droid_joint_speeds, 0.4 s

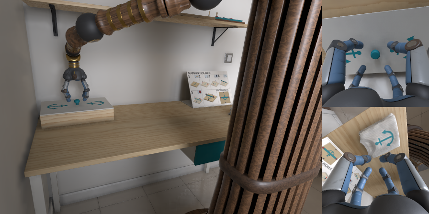R joints 95 84 -104 122 85 -78 -83, 465 -488 259, 0 14 -99, -35 93 13, 41, tips 0 -30 179, 30 0 179, 0 30 179, -29 0 179. L joints 56 72 -93 52 78 -77 -49, 748 624 131, -2 -1 -100, -68 73 0, 99, tips 0 59 179, 59 0 179, 0 -59 179, -59 0 179. Torso joints 505. Base. Camera -528 668 498, 85 -41 -32, -41 -91 7

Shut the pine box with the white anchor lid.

[0.00, 0.00, 0.00, 0.00, 0.00, 0.00, 0.00, 0.79, 0.000, 0.000, 0.000, 0.000, 0.000, 0.000, 0.000, 0.000, 0.000, 0.000, 0.000, 0.000, 0.27, 0.16, -0.07, 0.59, 0.04, -0.11, 0.07, 0.49, 0.000, 0.000, 0.000, 0.000, 0.000, 0.000, 0.000, 0.000, 0.000, 0.000, 0.000, 0.000, -0.003, 0.000, 0.000, 0.000]
